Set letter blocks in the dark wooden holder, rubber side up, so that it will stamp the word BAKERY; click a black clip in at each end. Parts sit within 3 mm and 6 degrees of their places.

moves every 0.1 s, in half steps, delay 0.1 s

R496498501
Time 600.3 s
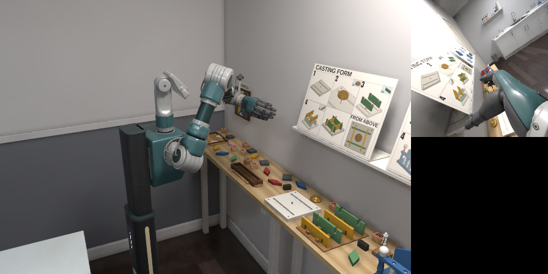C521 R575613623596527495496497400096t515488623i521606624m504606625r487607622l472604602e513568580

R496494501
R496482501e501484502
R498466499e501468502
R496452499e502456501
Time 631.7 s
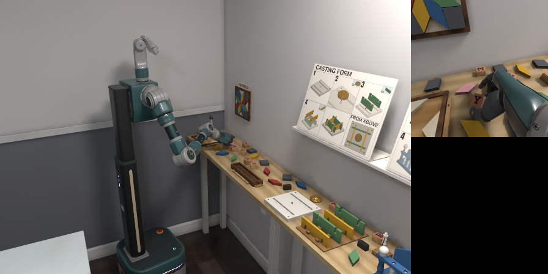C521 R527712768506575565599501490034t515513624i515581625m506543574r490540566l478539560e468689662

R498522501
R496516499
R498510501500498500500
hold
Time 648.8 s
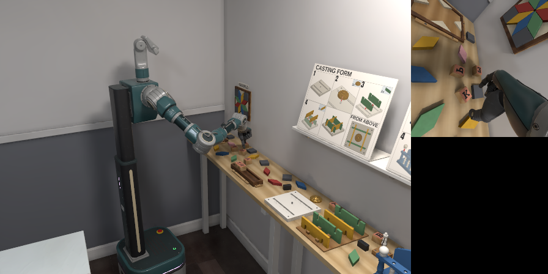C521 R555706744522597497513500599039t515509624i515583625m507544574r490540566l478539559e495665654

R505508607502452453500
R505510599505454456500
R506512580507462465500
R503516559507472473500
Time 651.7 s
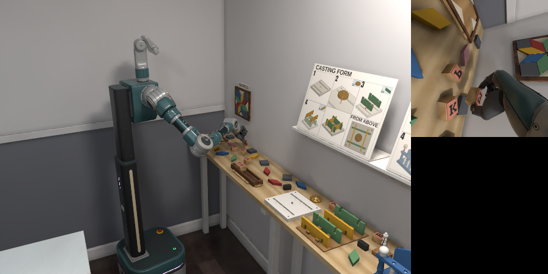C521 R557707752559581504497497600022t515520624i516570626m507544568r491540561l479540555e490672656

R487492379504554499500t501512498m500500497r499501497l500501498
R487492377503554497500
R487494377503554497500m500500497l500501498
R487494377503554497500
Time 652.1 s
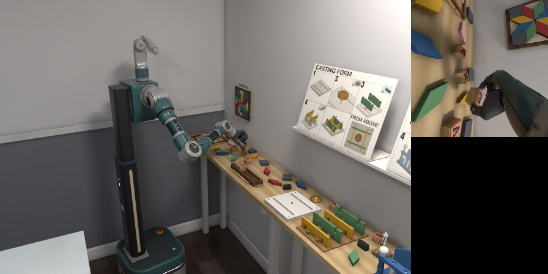C521 R555705726558580485535492594022t515520624i515570626m507544565r490541558l479541553e475674642

R487494377503554497500m500501498r500501499l500501498
R487494377503556497500
R487494377501556496500
R488494381501552496500r500502499
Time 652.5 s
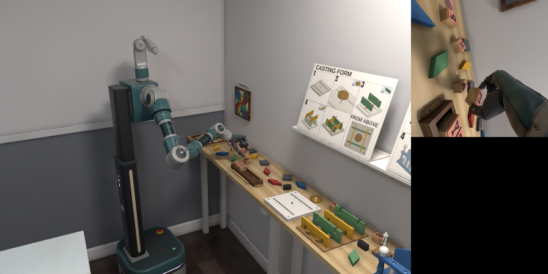C521 R552704700550580467567489573022t515520624i515570625m507545563r490541557l478542551e460677635

R489496392501548496500
R491496415499538498500
R493498440499528498500
R497500464498516499500
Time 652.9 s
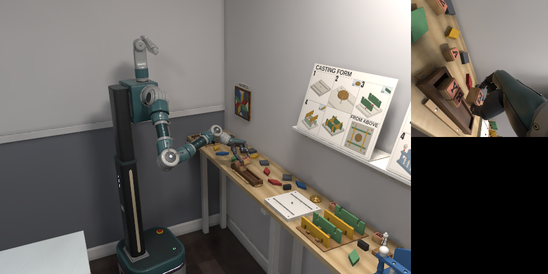C521 R550702677539579453587486548022t515520624i515570625m507545562r490543556l478542550e450680634

R497502481500510500500
hold
R497500497
hold
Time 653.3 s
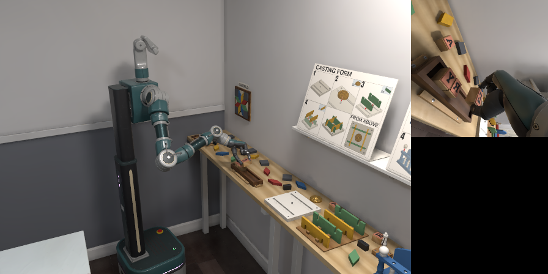C521 R550702672535579450590485540022t515520624i515570625m507545562r490543556l478542550e448681635

hold
hold
R497508503
R496520507
R497528510
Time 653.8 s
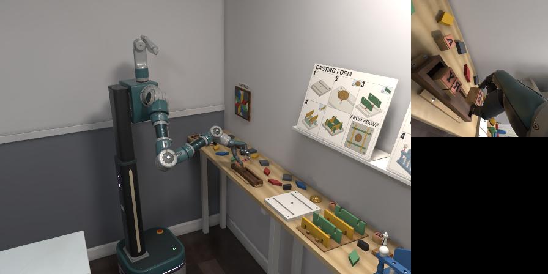C521 R549703672535579450590485540022t515520624i515570625m507545562r490543556l478542550e447681635

R498528508
R497522505
R497512503
R498506501
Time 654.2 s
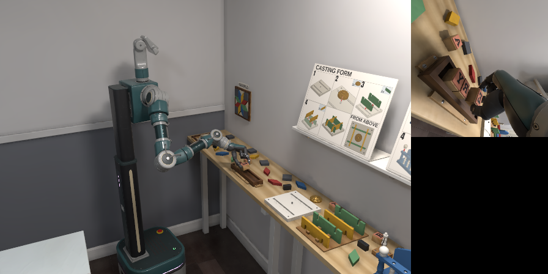C521 R549708673535579450590485540022t515520624i515570625m507545562r490543556l478542550e446683637

R498502501
hold
hold
hold
R499500502499500502500
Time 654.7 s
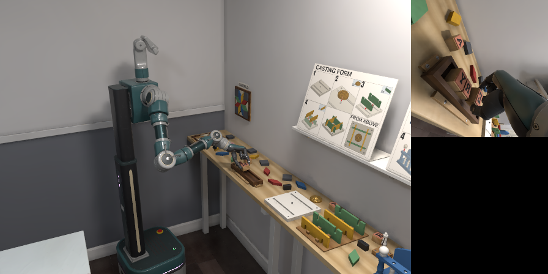C521 R549709673535579450590485540022t515520624i515570625m507545562r490543556l478542550e446683637

R499504504501502504500
R500508506503502505500
R498508506
R497506503
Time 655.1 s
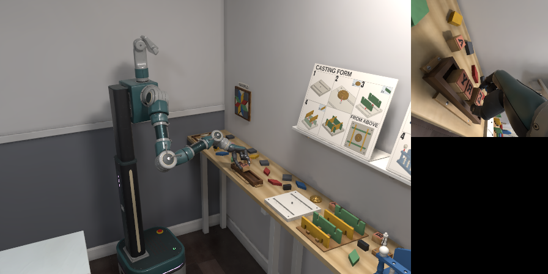C521 R549711674533580450591487539022t515520624i515570625m507545562r490543556l478542550e447683638

R493504502
R492502500499500502500
R496502501498500508500
R501504502494500513500
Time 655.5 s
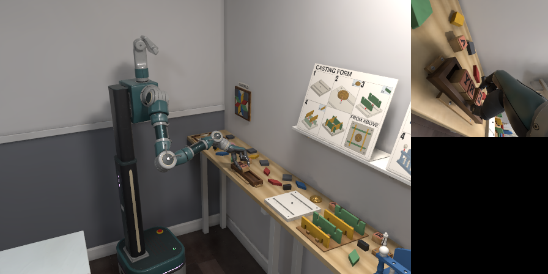C521 R548712674532581450591489540022t515520624i515570626m507545562r490543556l478542550e446683638

R505508503494500515500
R505508503494500515500
R503506503495500511500
R501506504497500505500
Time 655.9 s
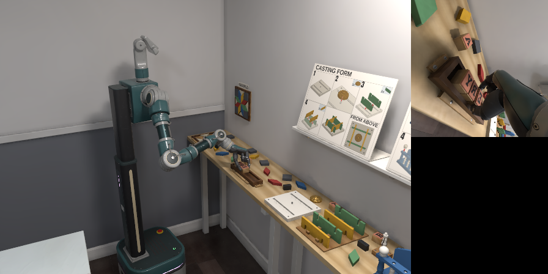C521 R549713674523581447592500540022t515520624i515570625m507545562r490543556l478542550e452683639

R499506502
R499504502
hold
hold
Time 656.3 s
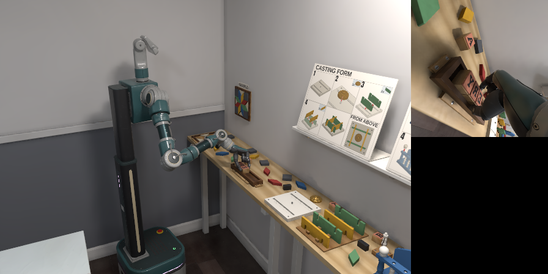C521 R550714675522581446592501540022t515520624i515569625m507545562r490543556l478542550e453683640

R498500499
hold
hold
hold
R498498501
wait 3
R500500500502500501500t502509498i501492498
R500502500t500503500i500497500
Rt500499500i500501500
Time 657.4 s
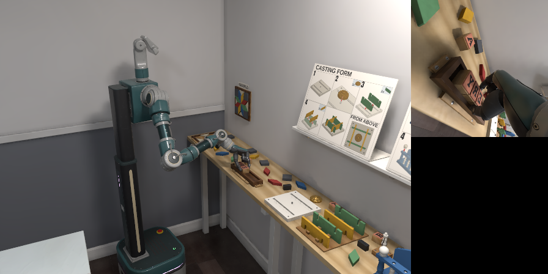C521 R550714675522581446592501540023t515519624i515569625m507545562r490543556l478542550e453683639

R498502501498500499500t500499500i500502500
R498500499t500499500i500502500
R498496501t500498500i500503500
R498486501t500495500i500508500m500499502r500499501l500499501
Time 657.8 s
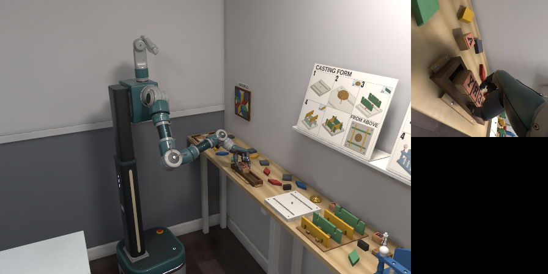C521 R550714675522581446592502540025t515517624i515571625m507545562r490543556l478542550e453683640

R498472501t500491500i500514500m500499506r500499502l501497503
R498454501t500494500i500511500m500499508r500498506l500499504
R498444501i500506500m500499507r500499504l501498504
R498450501t501500500m500500506r500497504l500499505
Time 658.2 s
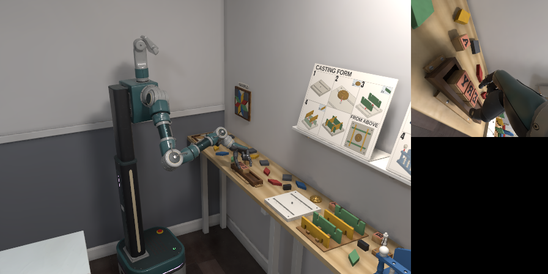C521 R550709675522581446592502540038t514510625i515583625m507544568r490542558l478540553e455682639

R498466499r500499505
R498482499l500500503
Rl501500502
hold
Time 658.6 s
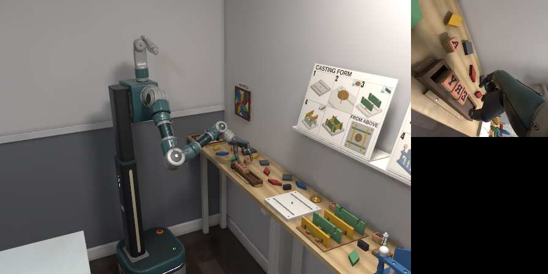C521 R550702675522581446592502540039t515510625i515584625m507544573r490540564l478539558e457680638

Rr500500501
hold
Re512478478
R497498503e523456459
Re529442452
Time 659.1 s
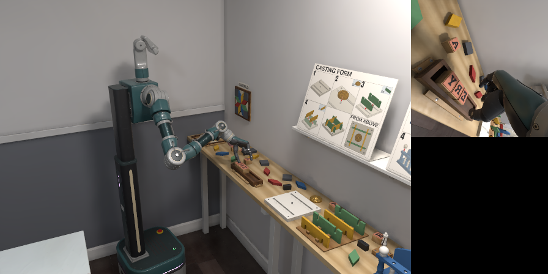C521 R550702675522581446592502540039t515510625i515584625m507544574r490540566l479539559e458679637

R497498503e530440456
Re532438459
Re527448468
hold
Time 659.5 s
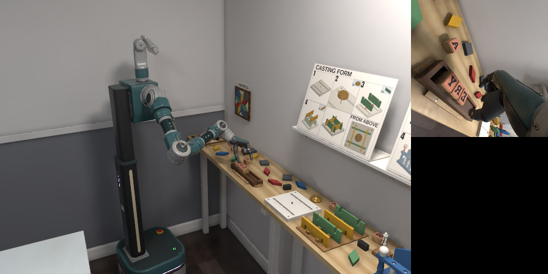C521 R550702675522581445592502539039t515510625i515584625m507544574r490540566l479539559e465667628

hold
R499498510506504502500
R501498521512508503500
R502500538521516508500
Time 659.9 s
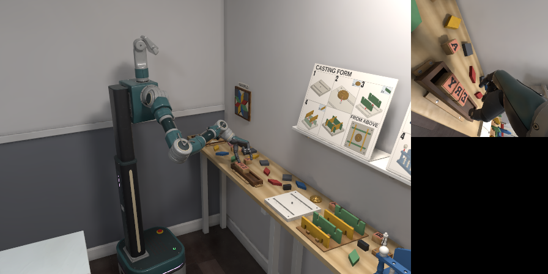C521 R550702676520582447593502538039t515510625i515584625m507544574r490540566l479539559e467664626

R503500552528522510500
R505500567539530510500
R504500578547536508500
R503502583552538508500
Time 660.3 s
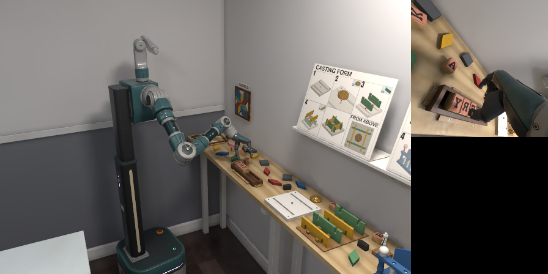C521 R551702688507593465598501521039t515510625i515584625m507544574r490540566l479539559e471672636

R502500585551538503500
R502502585550538499500
R500504585550538497500
R498504584552536493500e475542572
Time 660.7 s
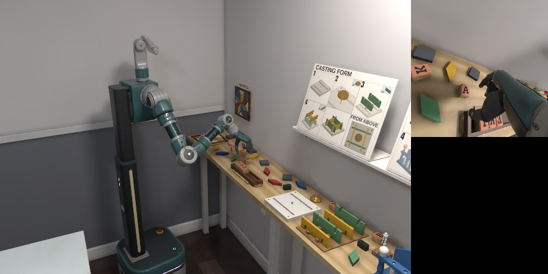C521 R551703708500600500600500493039t515510625i515584625m507544574r490540566l479539559e472684654

R498504584551536489500
R498506584549538486500
R496508586548538484500
R496510584544536481500
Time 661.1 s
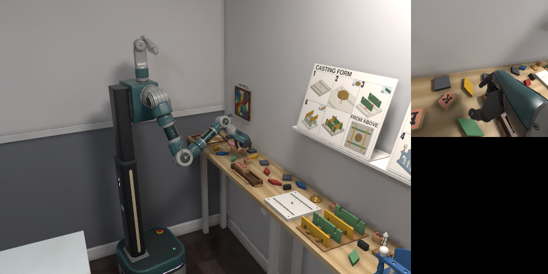C521 R552704727512593534594500466039t515510625i515584625m507544574r490540566l479539559e465693670

R496516578541532480500e448524557
R495526559529524483500e465512522
R496534538520516487500e483504495
R497528518e496500484
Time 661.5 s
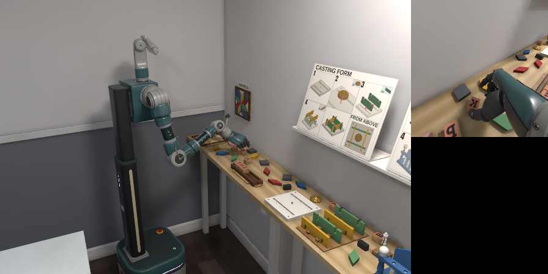C521 R553708742532580551585500447039t515510625i515584625m507544574r490540566l479539559e455698682

R498518506e505498483
R498508501e505496489
R498504501500500500500e502498494
R498500501
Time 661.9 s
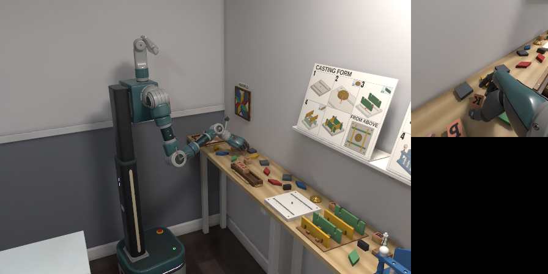C521 R553712743534578552584500446039t515510625i515584625m507544574r490540566l479539559e455698679

hold
hold
R498508501502500501500t500504500i500495500
R497516503501500502500
R497522503501500502500i500495500
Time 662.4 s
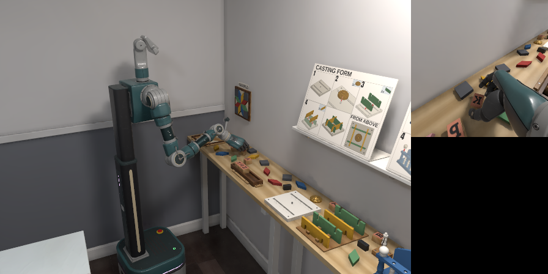C521 R553713744534578553584501445036t515511625i515582625m507544574r490540566l479539559e454698679

R498522501t500503500i500495500
R496518499t500503500i500495500
R496510499t500503500i500495500
Rt500504500i500495500
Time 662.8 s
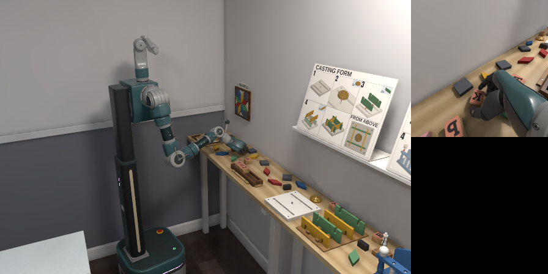C521 R553717744533578553584502445029t515515625i515576625m507544574r490540566l479539559e453698679

Rt500504500i500495500
Rt500505500i500495500
R498496501t500505500i500495500
R498486501t500502499i500497499
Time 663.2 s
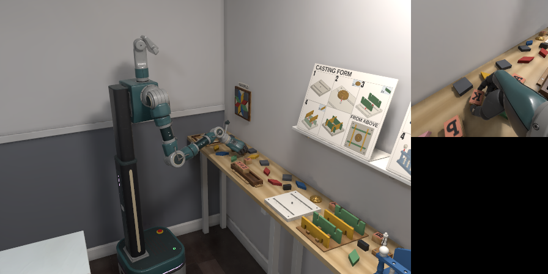C521 R553717744533578553584501445023t515519625i515571626m507544574r490540566l479539559e453698679

R498470501500498500500t500506499i501493499m500500499r500500499l500501499
R497446495t500511498i501489497m500500497r500500497l500500497
R498428483501494502500t501512498l501500497e530490481
R502434447505482512500t501513498i501488498m500500497r500500497l501500497e538480434
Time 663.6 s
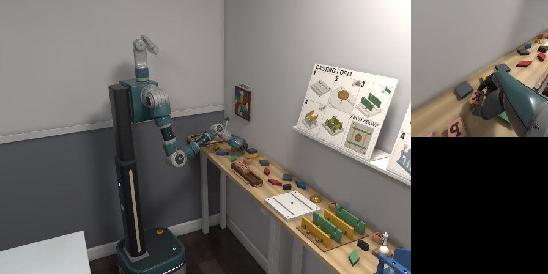C521 R553710743532578554584502446022t515519624i515570625m507544572r490540564l479539557e454698679

R507452405509468519500i502489498m500500497r500500497l501501497e539464384
R508470378508458523500m500500497r500500497
R505480371509454521500i502488497m500500497r500500497l500500498
R505486373504452516500m500500497r500500497l500500498
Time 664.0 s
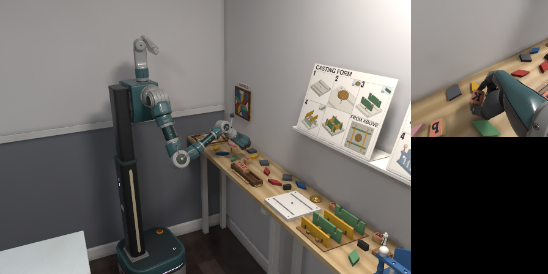C521 R553701724508578563593516468022t515520624i515570626m507544568r491540561l479540554e461691660

R504488375502454509500
R504490375499454496500m500500497r500501498l500501498e493440415
R503496372500454485500e481456439
R499502371501454473500e474474458
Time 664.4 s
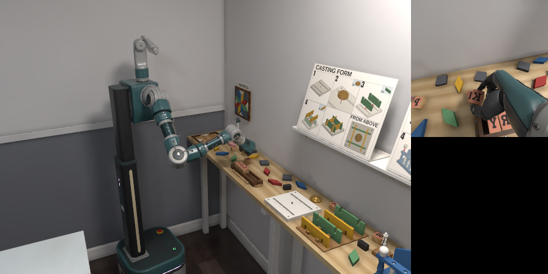C521 R554700697485577563598519500022t515520624i515570625m507544565r491540558l479540552e462677637

R498506373503454466500m500501498r499501499l500501499e478488475
R496510381505456464500e487498493
R497516396509462467500
R496530431509472475500r500502499l500501500
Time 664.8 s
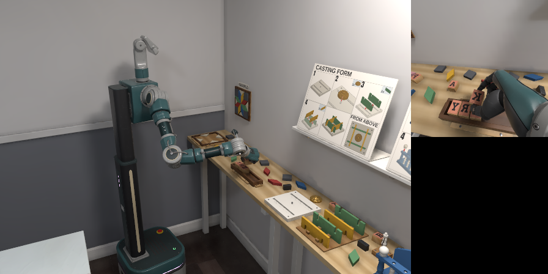C521 R554701671484578561595496531022t515520624i515570625m507545563r490541557l478541551e458674631

R494538467504484485500
R494532492
R496518501
R497506503
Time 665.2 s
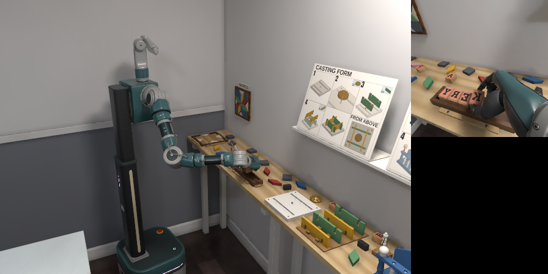C521 R553708665485577562591486540022t515520624i515570625m507545562r490543556l478542551e458676633

R497502503
hold
R498500501500498500500
hold
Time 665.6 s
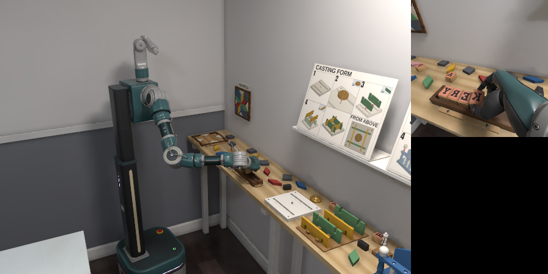C521 R553708665485577562591486540022t515520624i515570625m507545562r490543556l478542551e458676633

hold
hold
R497502503501500502500
R497506505501498502500
R498508506501498502500
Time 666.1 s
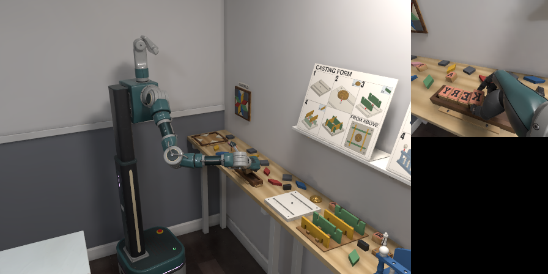C521 R553709665484577562590486540022t515520624i515570625m507545562r490543556l478542551e459676634

R497506505
R493502502
R492500500
R496502501497500505500
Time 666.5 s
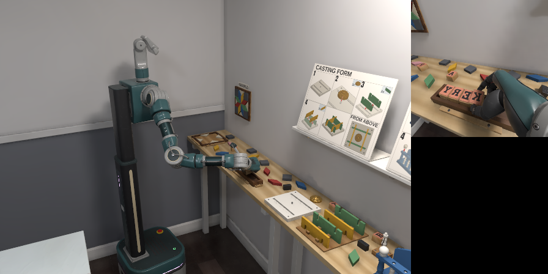C521 R553710666482576563590487541022t515520624i515570625m507545562r490543556l478542551e459676634

R501506502494500513500t502512498
R503508503493500517500
R503506505494500515500
R503506505496500509500
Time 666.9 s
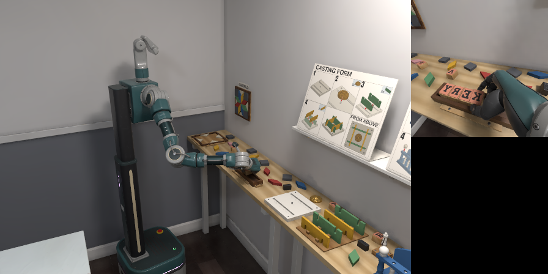C521 R553712666477576560591495542022t516520624i515570625m507545562r490543556l478542551e462674633

R501506502497500505500
hold
hold
hold
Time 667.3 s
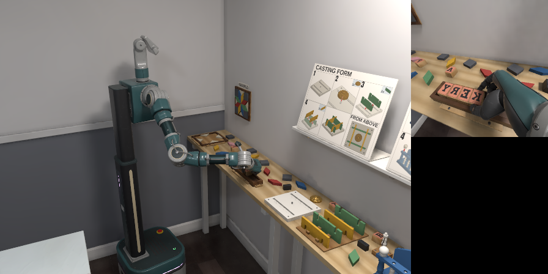C521 R553713666473576558591501542022t516520625i515570625m507545562r490543556l478542551e464673633

R498498501t500506499i500494499
R498498501502500501500t499500500i500499500
Rt500499500i500501500
R498498501498500499500t500499500i500502500
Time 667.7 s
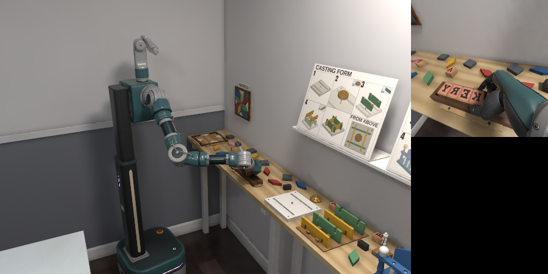C521 R553713666472576559591501542024t516518625i515570626m507545562r490543556l478542551e464673633

R498496501t500498500i500502500
R498492501t500498500i500503500
R498484501t500492500i500509500m500499504r500499502l501498502
R497472503t500492500i500511500m500499506r500498506l500499503
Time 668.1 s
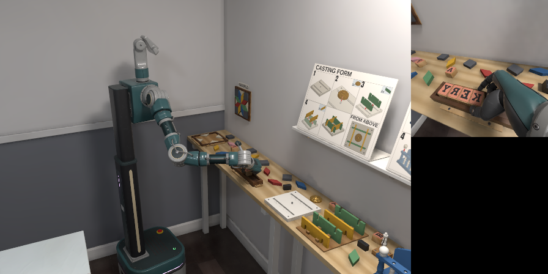C521 R553712666473577558591501542028t516516625i515573626m507545562r490543556l478542551e464673633

R498454516t499494500m499501507r500499505l501498506
R499444535t499498500m499500506r500499503l500499504
R504460569501502498500m500500506r500500502
R508486603m500499504r500500502l500500502
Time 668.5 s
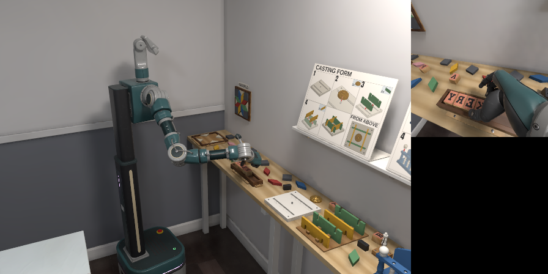C521 R554703671473577558591501541039t515509625i515583626m506544571r490541561l479540556e464671631

R509502622499502498500r500500503
R510504625499502498500m500500501
R510508619r500500502l500500502
R509514608501502498500
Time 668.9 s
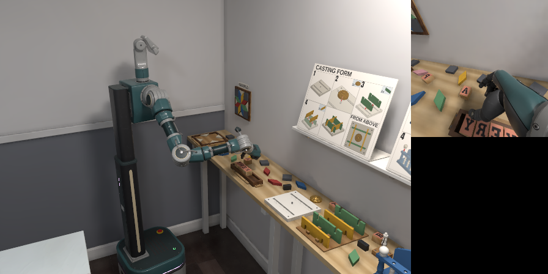C521 R556704696474578557591500540039t515509625i515583626m506544574r490541564l478540558e467675637

R504524578r500499501
R500534546501502498500r500499501l501499501
R499530518
R498518506
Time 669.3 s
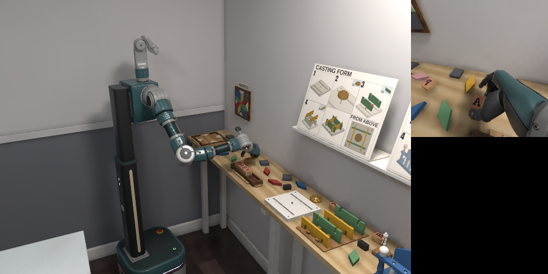C521 R558710710475578558592500540039t515509625i515583626m506544574r490540566l479539560e471679645

R498508499
hold
hold
hold
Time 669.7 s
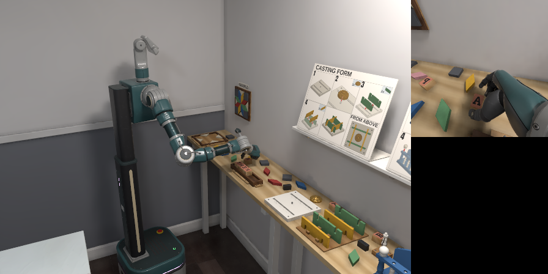C521 R558712710476578558592500539039t515509625i515583626m506544574r490540566l479539560e470680646

R496508499499500502500t500504500i500495500
R496518499499500504500
R498526501
R498524501499500502500t500503500i500495500
R496518499t500503500i500495500
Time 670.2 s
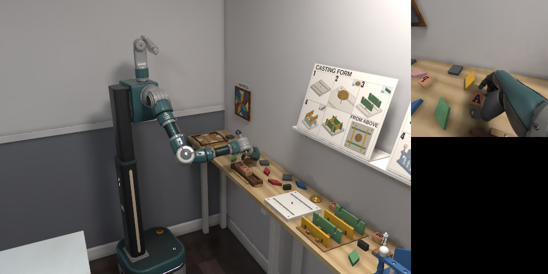C521 R558715710474578557592501540033t515513625i515579626m506544574r490540566l479539560e470680647

R498510499t500503500i500495500
R498504499t500504500i500494500
Rt500504500i500494500
Rt500505500i500494500
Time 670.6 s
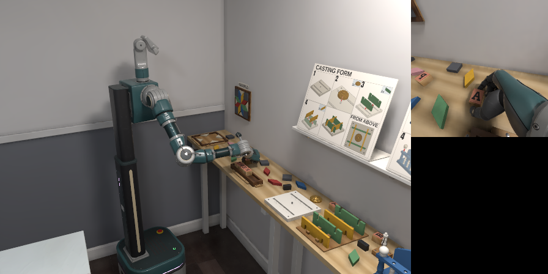C521 R558718710474577557592502540027t515516625i515573626m506544574r490540566l479539560e470681647

Rt500505500i500494500
R496486501t500504499i500496499l500500499
R496470499t501508499i501492498m500500498r500500498l500500498
R497444497t501512498i502488497m500500497r500500497l500500497
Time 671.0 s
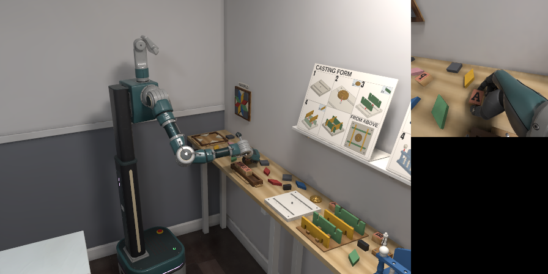C521 R558717710474577557592502540023t515518625i515570626m506544574r490540566l479539560e470681647

R497428487501500498500t501512498l501500497
R495438449501498496500t501514497i501487497m500500497r500500497
R494460405504498493500m500500497r500500497l501501497
R492480380504498491500t501513498m500500497
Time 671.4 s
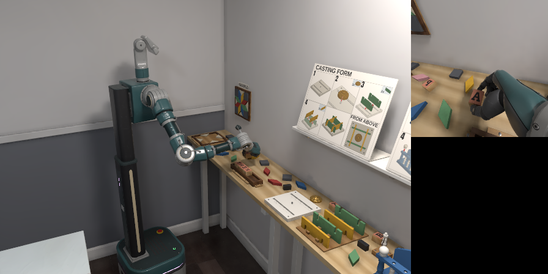C521 R558705705475578557592501540022t515519624i515569626m506544571r490540563l479539557e470677642

R492490374503500490500m500500497r500500497l500500498
R494494374503500490500m500500497r500500497l500500498
R493496376503498490500
R494500383503498490500m500500497r500501498l500501498
